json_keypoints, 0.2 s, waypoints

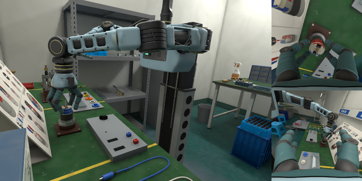R 449 -240 288, 2 100 -7, 98 -1 20, 112, tips 19 -66 131, 19 66 131, -19 66 131, -19 -66 131. L 585 67 92, 0 0 -100, -92 -39 -1, 40, tips 18 28 131, 19 -28 131, -19 -28 131, -19 28 131. Base. Camera 680 663 323, -55 -79 -26, -83 55 6
{"right": {"points": [445.7, -359.2, 296.0, 384.1, -238.9, 274.5, 513.1, -240.2, 301.0], "thumb": [18.6, -65.8, 131.2], "index": [18.6, 65.7, 131.2], "middle": [-18.6, 65.7, 131.2], "ring": [-18.6, -65.7, 131.2]}, "left": {"points": [584.1, 66.9, 212.0, 557.0, 55.8, 91.8, 612.1, 79.0, 92.2], "thumb": [18.3, 28.0, 131.2], "index": [18.6, -28.0, 131.2], "middle": [-18.6, -28.0, 130.9], "ring": [-18.6, 28.5, 131.4]}, "base": [0.0, 0.0, 0.000]}

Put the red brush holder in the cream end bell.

{"right": {"points": [445.8, -359.3, 296.0, 384.2, -238.9, 274.3, 513.2, -240.2, 301.0]}, "left": {"points": [583.7, 67.0, 224.1, 556.5, 55.9, 103.9, 611.7, 79.1, 104.3], "thumb": [18.4, 28.8, 130.7], "index": [18.6, -28.3, 131.0], "middle": [-18.6, -28.5, 130.4], "ring": [-18.6, 28.4, 131.4]}, "base": [0.1, 0.0, 0.000]}
